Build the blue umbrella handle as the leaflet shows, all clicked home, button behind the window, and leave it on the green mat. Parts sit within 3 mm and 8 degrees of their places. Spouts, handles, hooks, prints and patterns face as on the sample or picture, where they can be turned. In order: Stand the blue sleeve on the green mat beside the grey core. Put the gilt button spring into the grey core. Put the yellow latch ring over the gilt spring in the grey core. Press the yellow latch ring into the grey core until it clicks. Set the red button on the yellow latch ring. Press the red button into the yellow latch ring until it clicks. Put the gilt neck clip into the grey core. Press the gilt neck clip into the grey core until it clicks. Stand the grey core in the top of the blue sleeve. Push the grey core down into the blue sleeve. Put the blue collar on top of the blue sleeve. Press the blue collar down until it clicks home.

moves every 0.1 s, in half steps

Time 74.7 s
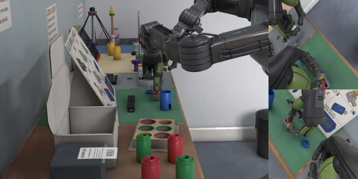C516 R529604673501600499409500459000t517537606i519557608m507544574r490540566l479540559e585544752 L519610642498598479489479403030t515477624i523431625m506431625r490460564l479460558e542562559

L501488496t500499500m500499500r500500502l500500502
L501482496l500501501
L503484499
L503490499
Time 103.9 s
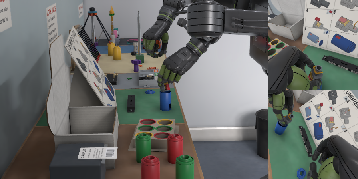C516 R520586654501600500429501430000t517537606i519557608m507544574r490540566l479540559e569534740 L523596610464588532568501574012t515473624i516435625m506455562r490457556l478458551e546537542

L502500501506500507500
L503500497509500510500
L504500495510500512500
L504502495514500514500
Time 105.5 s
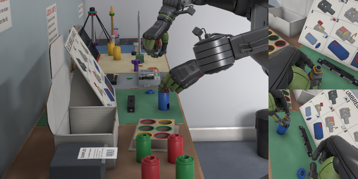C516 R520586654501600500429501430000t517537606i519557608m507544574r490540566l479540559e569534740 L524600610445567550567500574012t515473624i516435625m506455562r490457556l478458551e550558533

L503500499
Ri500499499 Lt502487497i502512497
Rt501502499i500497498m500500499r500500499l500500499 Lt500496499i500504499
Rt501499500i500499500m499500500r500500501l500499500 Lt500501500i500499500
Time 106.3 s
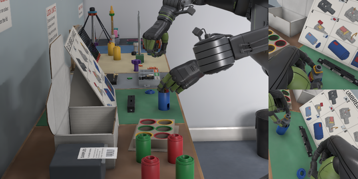C516 R520586654501600500429501430000t518541604i519553606m506543571r490540564l479539557e569534740 L524600610445567550567500574024t515480624i516427626m506456565r490458558l478459553e550558533

Rm500500502l500500502 Lt500503500i500496500m500501509r500502507l501502505
Rm500500502 Lm500500506r500500504l500501503
Rm500500501 Lm500500504r500500502
L503496499m500500503r500500502l500500502
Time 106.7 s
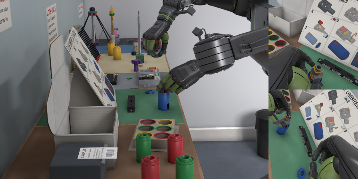C516 R520586654501600500429501430000t517538606i519556607m506543574r490540566l479539559e569534740 L524600610445567550567500574026t515482624i516425626m506457573r490459562l478461556e550558533

L503488497
L507478494r500500502e505504491
L517476483r500500502l501500502e513512482
L520484482e513512483
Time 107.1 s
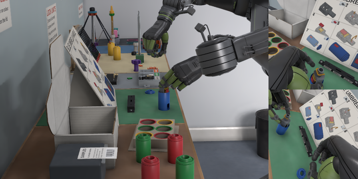C516 R520586654501600500429501430000t517538606i519556607m506543574r490540566l479539559e569534741 L527596607445567550567500574026t515482624i516425626m506457574r490459565l478461559e552559531

L510492491e505502493
Le501498498
hold
hold
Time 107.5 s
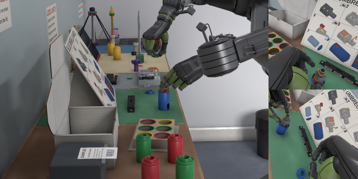C516 R519586654501600500429501430000t517538606i519556607m506543574r490540566l479539559e569534740 L527596607445567550567500574026t515482624i516425626m506457574r490459566l479461559e552559530

hold
hold
L503492499493500495500
L502484501489500489500
L502480501488500487500
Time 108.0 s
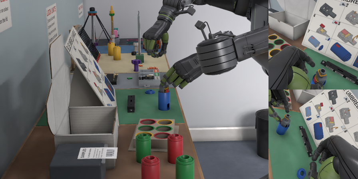C516 R520586654501600500429501430000t517538606i519556607m506543574r490540566l479539559e569534740 L527594607448571547567501574026t515482624i516425626m506457574r490459566l479461559e551557531

L502480501488500487500
L502480501488500487500
L500480500487500484500
L498480495487502484500
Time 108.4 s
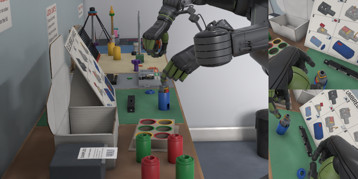C516 R520586654501600500429501430000t517538606i519556607m506543574r490540566l479539559e569534740 L527591607456581539567501574026t515482624i516425626m506457574r490459566l479461559e549553534

L498482489484504485500
L494482481481506482500e504464491
L492482476478510479500e510450485
L489480472476510478500e511440483
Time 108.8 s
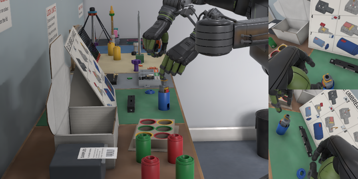C516 R520586654501600500429501430000t517538606i519556607m506543574r490540566l479539559e569534741 L526588602470591528571501570026t515482624i516425626m506457574r490459566l479461559e550545532

L489480472476510478500e512440492
L490480475476510478500e509454493
L492484476477512481500e508470497
L493492480482520487500e509488486
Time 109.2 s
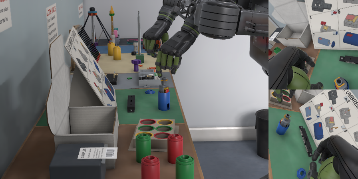C516 R520586654501600500429501430000t517538606i519556607m506543574r490540566l479539559e569534741 L525584596488598513577501564026t515482624i516425626m506457574r490459566l479461559e553534530

L495500485484528492500e512496481
L497506486487532495500
L498508489490534498500
L497510490492536499500
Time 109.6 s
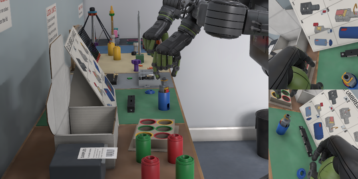C516 R520586654501600500429501430000t517538606i519556607m506543574r490540566l479539559e569534741 L524586593495600505590503544026t515482624i516425626m506457574r490459566l479461559e556534525

L499510491490536498500
L499510491490536498500
L499510491490536498500
L499510491490536498500e520502476
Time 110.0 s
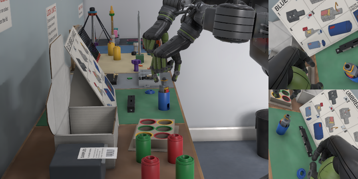C516 R520586654501600500429501430000t517538606i519556607m506543574r490540566l479539559e569534741 L523588591498600498598503517026t515482624i516425626m506457574r490459566l479461559e560536520

L499510491490536498500e520502476
L499510491492536499500e523506474
R501500496 L499510491490536498500e521504478
R503500475500504500500e483490483 L499508491489536500500
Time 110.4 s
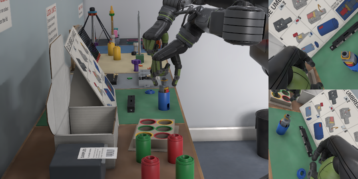C516 R520586653501600500429501430000t517538606i519556607m506543574r490540566l479539559e568534740 L523591589498600491599501489026t515482624i516425626m506457574r490459566l479461559e565537515

R502500449500508500500 L499508491491536501500
R503502426500512500500 L500510489492536503500
R505504410500514500500 L500512489492536505500
R505502403499516502500 L502510490493536506500
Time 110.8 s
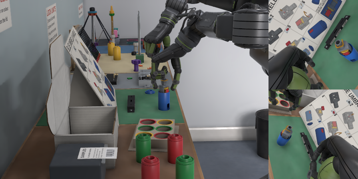C516 R520587638502600500423501436000t517538606i519556607m506543574r490540566l479539559e558531728 L522594586493599486593501462026t515482624i516425626m506457574r490459566l479461559e569538510

R505504403499516502500 L502510490493536506500
R506508406500516500500e450488406 L502510490491536507500
R506510412500514500500e458494407 L501510492491536507500
R505514431500508500500e470502427 L501510492493536506500
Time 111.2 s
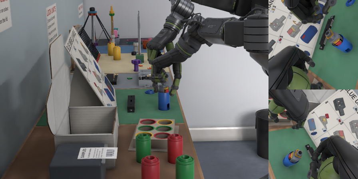C516 R521589618502600500416501445000t517538606i519556607m506543574r490540566l479539559e547529708 L522596584484597483579502438026t515482624i516425626m506457574r490459566l479461559e575541506

R503518454e481508448 L501510492493536506500
R502512479497502501500 L501510492491534507500
L501508492491536507500
L501508492492536505500
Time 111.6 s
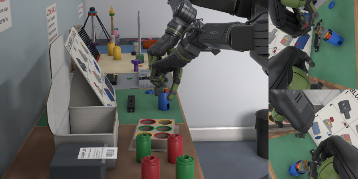C516 R521592611501600499415501447000t517538606i519556607m506543574r490540566l479539559e545530701 L521599582475595483559501419026t515482624i516425626m506457574r490459566l479461559e580542503

R502498501 L500510489493534506500
L497516486496526505500
R502498501 L498520484497514503500
L500514489497506501500
